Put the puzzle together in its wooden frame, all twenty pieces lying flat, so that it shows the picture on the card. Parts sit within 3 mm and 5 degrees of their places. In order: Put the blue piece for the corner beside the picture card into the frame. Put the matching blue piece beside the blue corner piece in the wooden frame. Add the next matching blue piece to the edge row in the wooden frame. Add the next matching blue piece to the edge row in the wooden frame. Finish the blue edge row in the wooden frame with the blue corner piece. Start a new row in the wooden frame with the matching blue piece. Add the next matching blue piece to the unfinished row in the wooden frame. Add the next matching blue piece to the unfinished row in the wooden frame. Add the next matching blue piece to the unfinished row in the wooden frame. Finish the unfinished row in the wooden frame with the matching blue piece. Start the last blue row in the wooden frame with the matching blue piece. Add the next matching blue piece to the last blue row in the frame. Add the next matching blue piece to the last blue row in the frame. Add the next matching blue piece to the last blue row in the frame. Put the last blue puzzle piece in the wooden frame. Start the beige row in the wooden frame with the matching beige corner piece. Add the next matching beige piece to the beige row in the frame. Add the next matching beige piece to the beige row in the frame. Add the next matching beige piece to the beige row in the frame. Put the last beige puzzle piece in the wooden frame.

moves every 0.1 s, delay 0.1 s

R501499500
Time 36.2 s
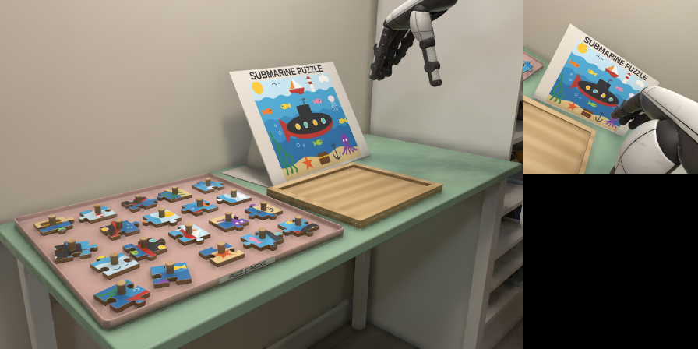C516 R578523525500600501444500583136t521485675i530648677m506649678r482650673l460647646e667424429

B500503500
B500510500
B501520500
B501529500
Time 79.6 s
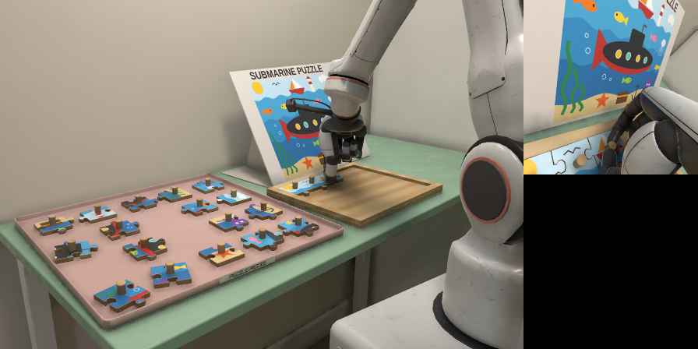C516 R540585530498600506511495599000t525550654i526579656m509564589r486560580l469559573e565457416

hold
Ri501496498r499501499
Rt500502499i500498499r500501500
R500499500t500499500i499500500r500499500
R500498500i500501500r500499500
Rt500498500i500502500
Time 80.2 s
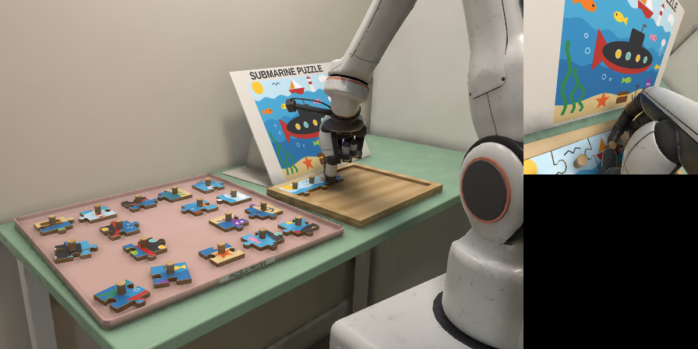C516 R539585530499600505511495599001t524549654i526580656m509564589r486560580l469559573e565457416

R501497499t500498500i500502500
R501496499t500496500i499504500
R500493499t500496500i499506500m500498507r500500505l500499502
R499490499t500498500m500499508r500499505l501497508
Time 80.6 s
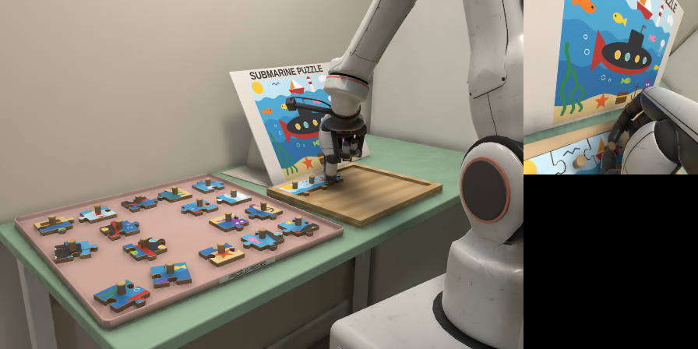C516 R540584530499600505511495599007t524546654i525584656m509564590r486559580l469559573e566457415

R494484496500497500500t500501500m500500509r500498510l500498505
R486479490500493500500m500500508
R473480482500488499500t500499501i500501500m500500503r500499506l500500502
R459486475499483499500m500500503
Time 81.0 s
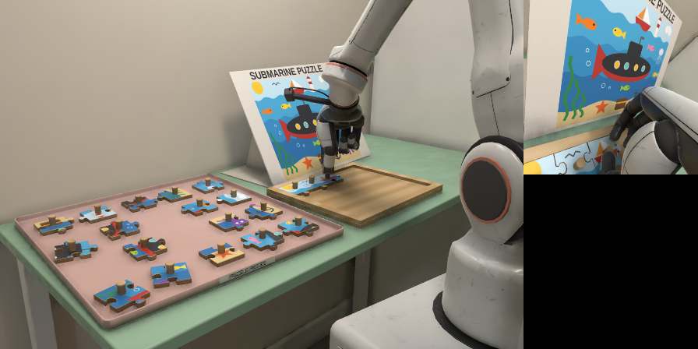C516 R535577527498600506504494600008t524546654i525588657m509562602r486557591l469557579e566455408

R451493471499480499500m500500503r500500502l501500502
R447498469499478499500l501500502
R444500468499476500500m499500502l500500502
R444500470498476500500l500500502
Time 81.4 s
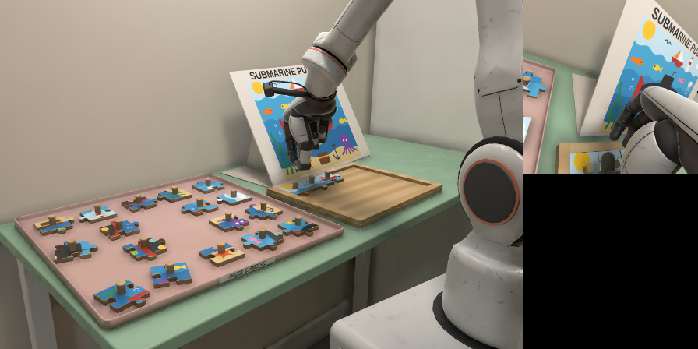C516 R516574516500600505477495597010t524544655i525589657m509562604r486557593l470556581e565454404

R444500472498477500500m500500501l500500502
R443500473499477501500
R442500473499477501500l501499501
R441499474498477501500l501499501
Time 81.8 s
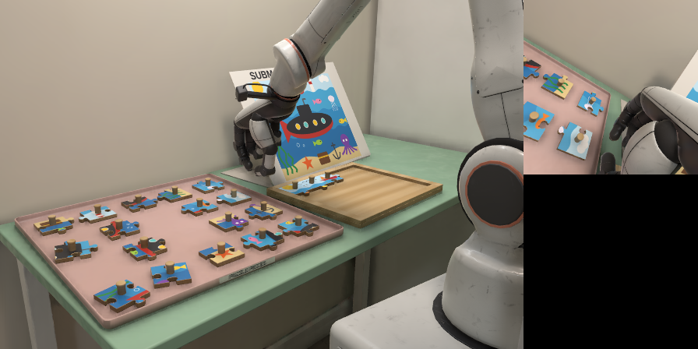C516 R489574503501600504442497581010t524544655i525589657m509562605r486557593l469556584e560455405

R440499475498477501500
R440499476498477502500
R440499477498477502500
R440498479498477502500
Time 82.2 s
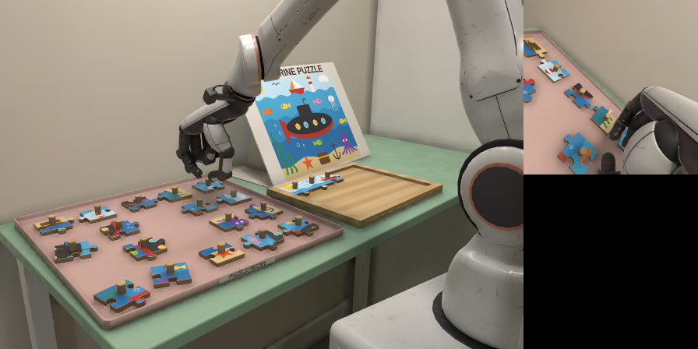C516 R463574493501600503417500556010t524544655i525589657m509562605r486557594l470555585e550458410

R440498481498477502500
R438499481499476502500
R441501483499477502500
R444502484498479502500
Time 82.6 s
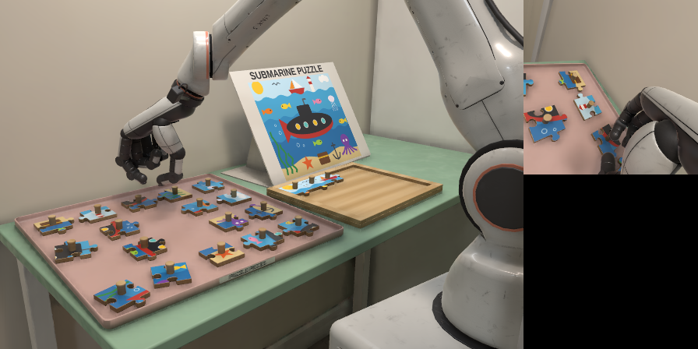C516 R440574486502600502404501529010t524544655i525589657m509562605r486557594l470555585e540464415

R452506488498482502500
R464511491499487502500
R478513495499492502500
R491512498499497502500
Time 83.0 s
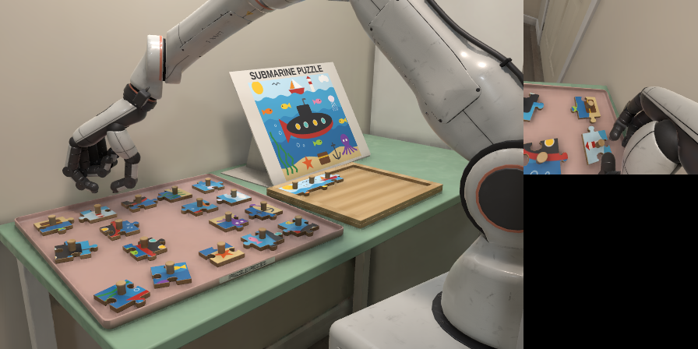C516 R418578480502600501400502500010t524544655i525589657m509562605r486557594l470555585e525478423

R498508500
R501503500500500502500
hold
hold
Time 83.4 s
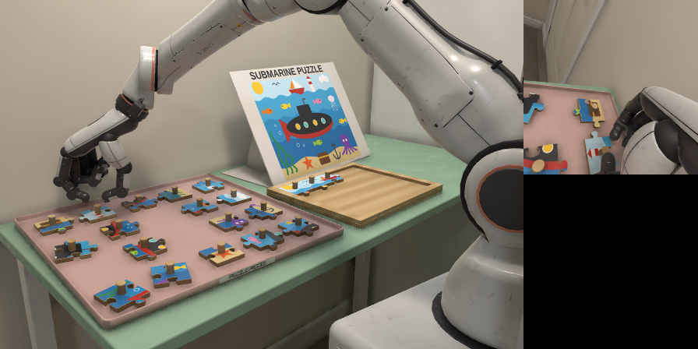C516 R417581479500600500400500498010t524544655i525589657m509562605r486557594l470555585e525479424

hold
hold
hold
R502499500
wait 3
R501500500
R501502500
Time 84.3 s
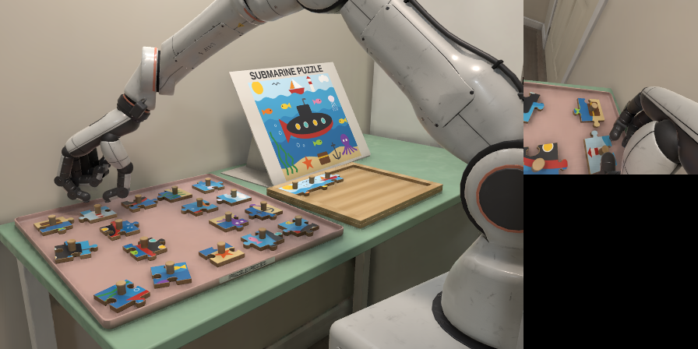C516 R417581480500600500400500498010t524544655i525589657m509562605r486557594l470555585e525479424

R501503500
R502504500
R502504500
R501504500
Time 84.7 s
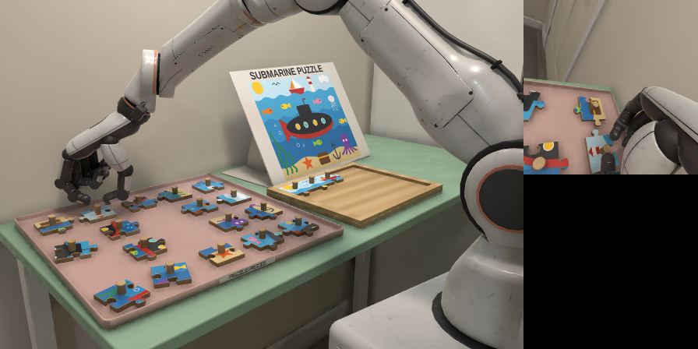C516 R417582480500600500400500498010t524544655i525589657m509562605r486557594l470555585e524480424

R501503500
R501503500
R501504500
R501504499
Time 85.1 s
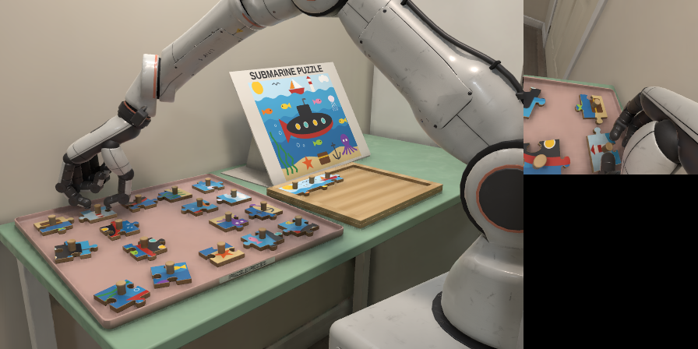C516 R417584480500600500400500498010t524544655i525589657m509562605r486557594l470555585e524480424

R501503499
R501502500
R501502500
R501502500
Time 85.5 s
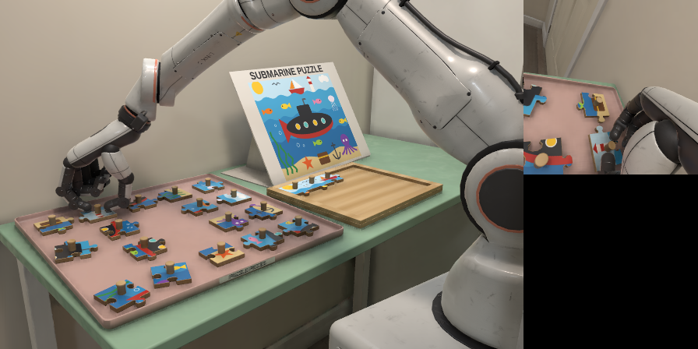C516 R417586480500600500400500498010t524544655i525589657m509562605r486557594l470555585e523481425

R502502500
R501499500
hold
hold
Ri499501501
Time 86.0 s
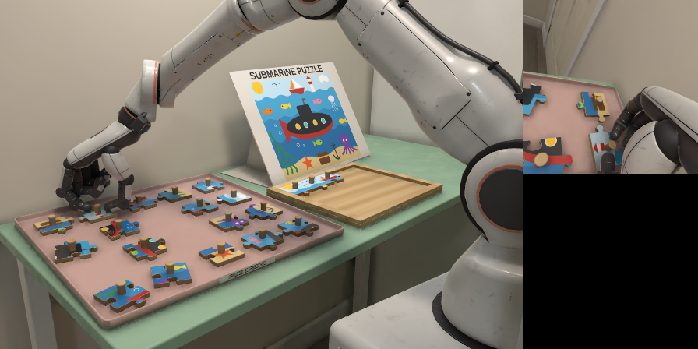C516 R417587480500600500400500498010t524544655i525589656m509562605r486557594l470555585e523481425

hold
hold
hold
R502498499
Rt500503500i500498501
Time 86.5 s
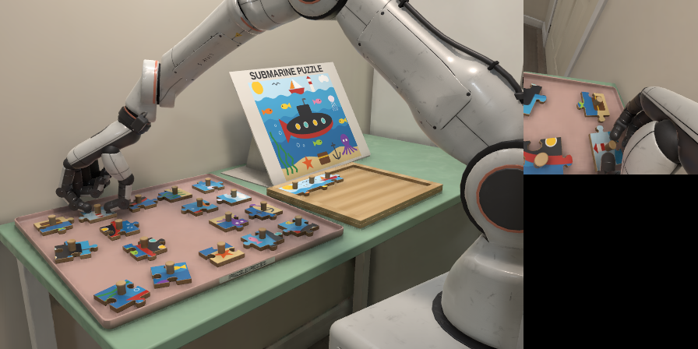C516 R417587480500600500400500498010t524544655i525589657m509562605r486557594l470555585e523481425

R501498500t500505500i501495500
Rt500505500i501494500
R501499500i501494500
Rt500503500i500494500
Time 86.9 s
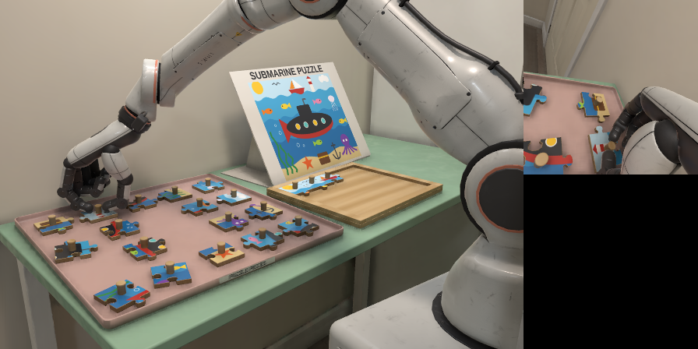C516 R417586480500600500400500498003t524549655i526584657m509562605r486557594l470555585e523481425

Ri500494499
Rt500499499i500498499
Rt501501498i501497498m500500498r500500499l500500499
Rt501504497i501496497m500499495r500500496l501500496
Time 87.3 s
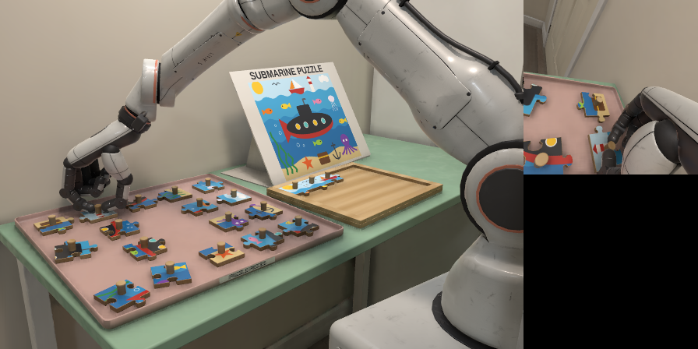C516 R417586480500600500400500498001t524549655i526580657m509562605r486557593l470555585e523481425

Rt501506497i501495497
R501498500i501495498m500500495r500500496l501501496
R501494500t500505499m500500495r500500496l501501496
R503487500500501500500m500500496r500500496
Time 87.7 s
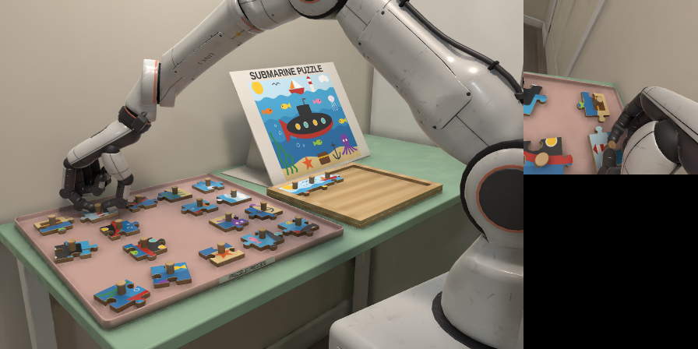C516 R417586480500600500400500498000t525550653i526579656m509561599r486557589l470556580e524481425

R508478501500504500500t500505499m500500496r500501496l500501497
R515473503499508499500m500500496r499501496l500501497
R528474507500517499500t501505498m500500496r499501496l500501497
R541480511500525499500i500495497m500501496l500501497
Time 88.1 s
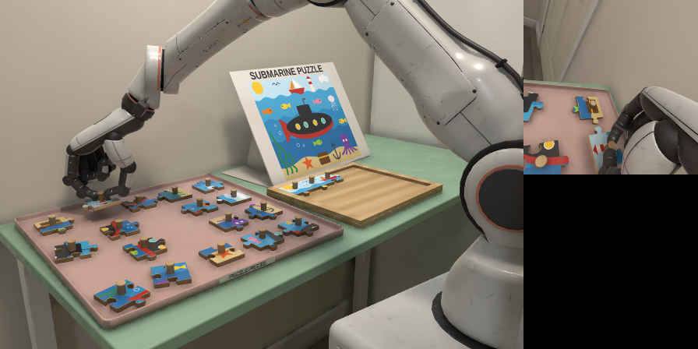C516 R421577481500600500400500508000t524550654i526579657m509561593r486557583l470558575e530473420

R545488511500527500500r500502498l500501498
R544496512500527499500m500502498r500502498l500501498
R541500512501526498500
R537500511501524498500i501495498r499502499
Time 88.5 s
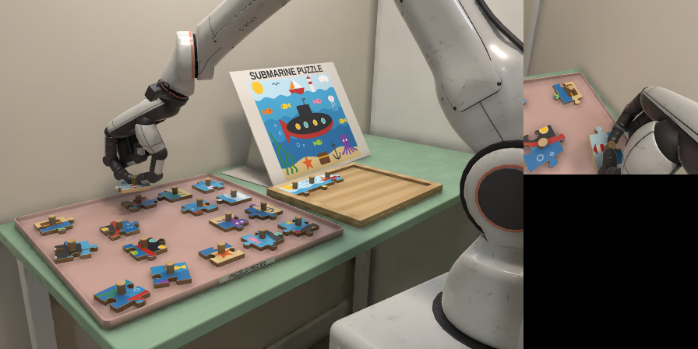C516 R440573486499600499412500547000t524550654i526579656m509563589r486559580l469559572e542462412

R535499510501522498500
R532499510501520498500
R532499511501520498500
R533500512501521497500
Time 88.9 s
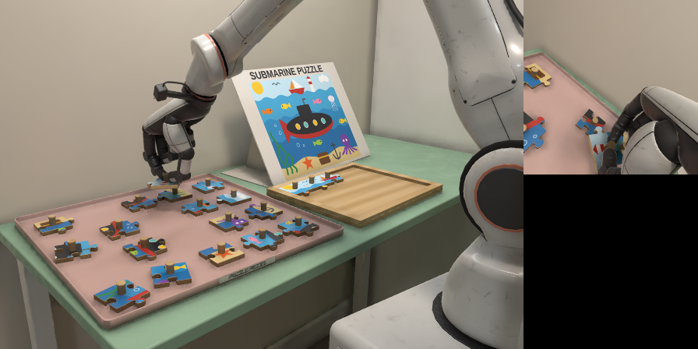C516 R454573490499600499432500573000t524550654i526579656m509564589r485561580l469559572e548458408

R535500513501522497500
R539499515501525498500
R543499516502528498500
R546499518502530498500
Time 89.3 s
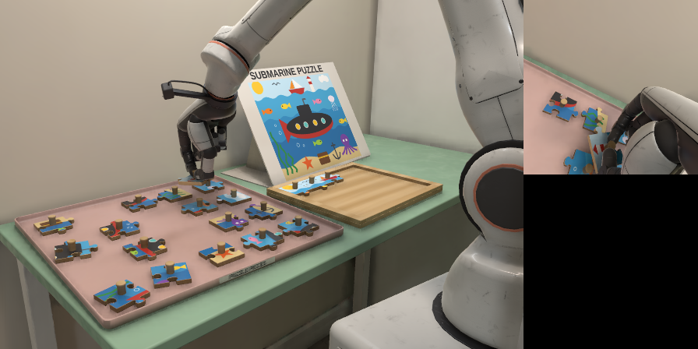C516 R468573495500600499457501590000t524550654i526579656m509564589r485561580l469559572e551457406

R549500520501532498500
R549500522501533498500
R549500522501534497500
R548499522501533497500
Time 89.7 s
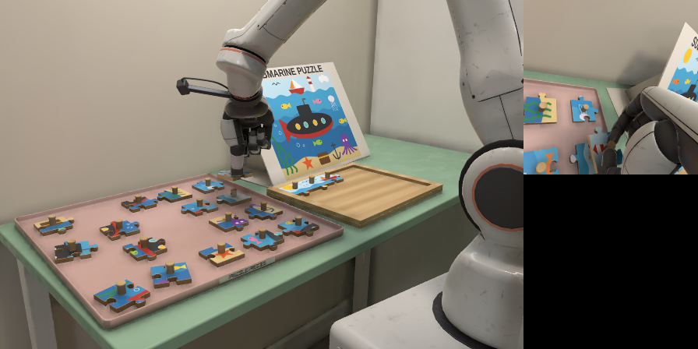C516 R491573505500600500510500600000t524550654i526579656m509564589r485561580l469559572e553457407

R548500523501533498500
R548500524501533498500
R548500525501533497500
R546500525501533498500
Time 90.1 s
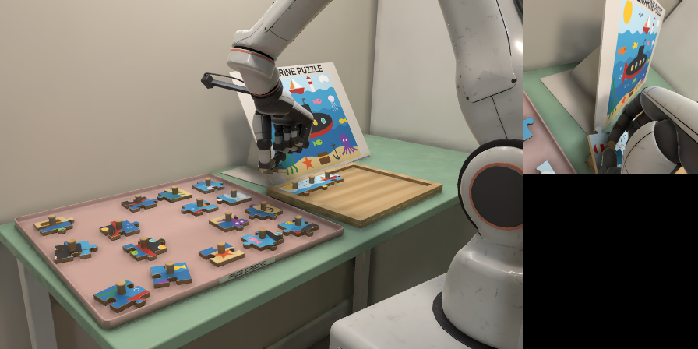C516 R509573514501600501551499586000t524550654i526579656m509564589r485561580l469559572e552458411

R547501526501533498500
R547500527501533498500
R546501527501533498500
R544503527501532498500
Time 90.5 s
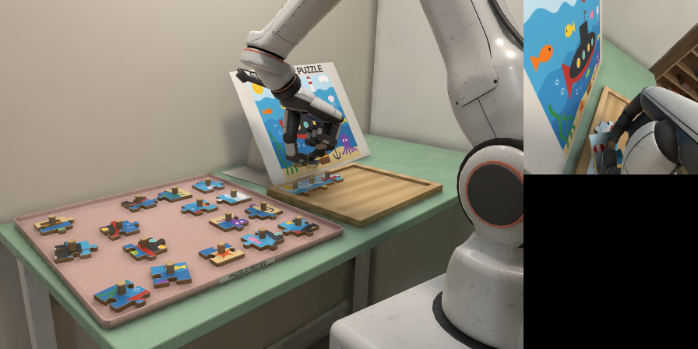C516 R532573527502600501588498547000t524550654i526579656m509564589r485561580l469559572e550466427

R540507525501529499500
R533513521500524499500
R524518515500517499500
R513517508501509499500
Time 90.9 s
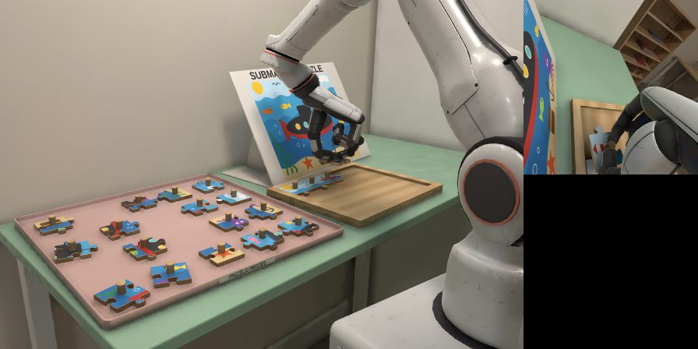C516 R546576536503600501599497512000t524550654i526579656m509564589r485561580l469559572e550474438

R505511502501503499500
R500504499
R500501499
hold
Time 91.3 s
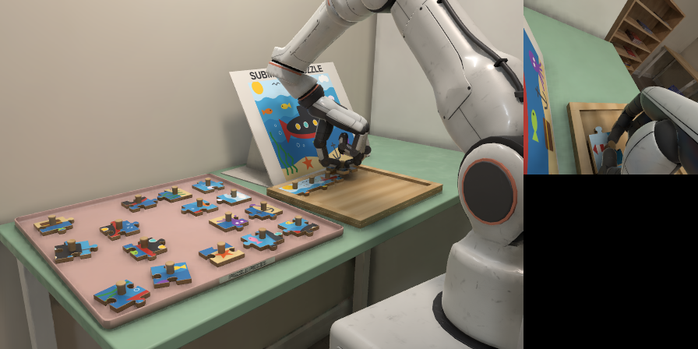C516 R549581538504600501600496503000t524550654i526579656m509564589r485561580l469559572e550479442

hold
hold
hold
R499499499
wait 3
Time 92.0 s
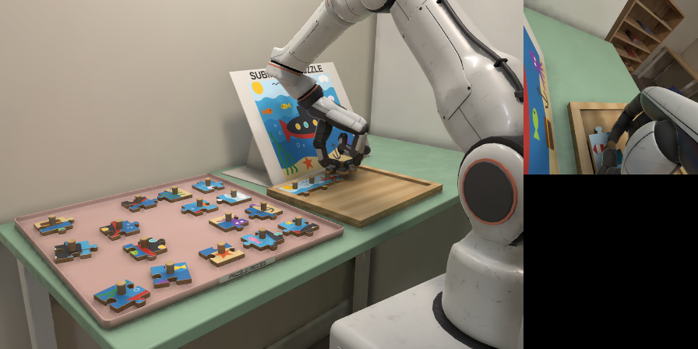C516 R549581538504600501600496504000t524550654i526579656m509564589r485561580l469559572e550479442

R501500499501500500500
R502501498504499499500
R502502497505499499500
R500502498
R500502500
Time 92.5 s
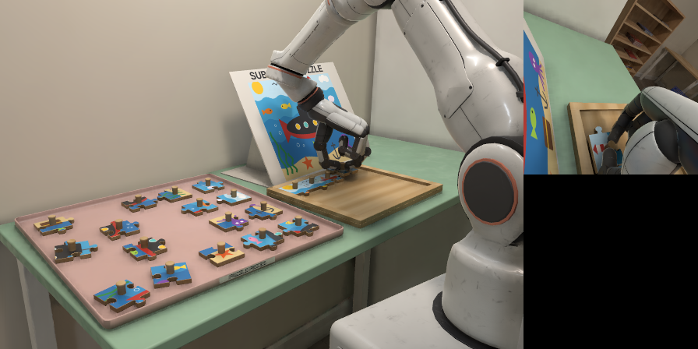C516 R550582538505600506600495504000t524550654i526579656m509564589r485561580l469559572e550477441

R500504499
R501504499
R501505499
R500499499
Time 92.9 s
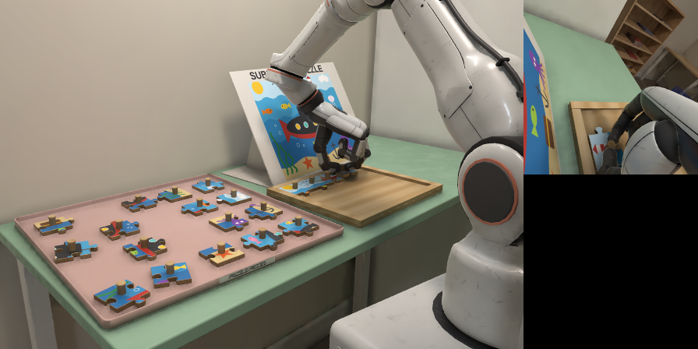C516 R549584538505600506600495504000t525551654i526579656m509564589r485561580l469559572e550478441

R500495499
hold
hold
hold
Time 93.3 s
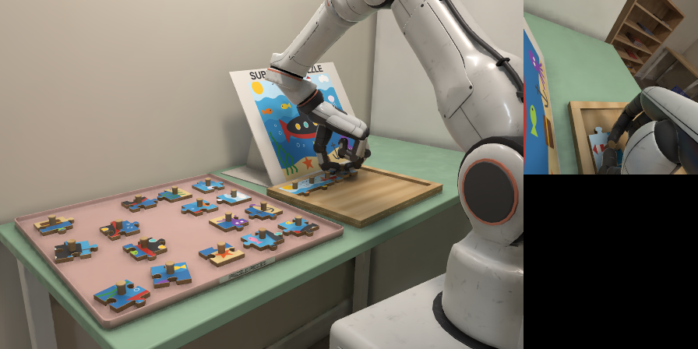C516 R549583538505600506600495504000t525551654i526579656m509564589r485561580l469559572e550477441

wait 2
R501501499501499499500
R501502499
R501503499501499500500
R501502499501499500500
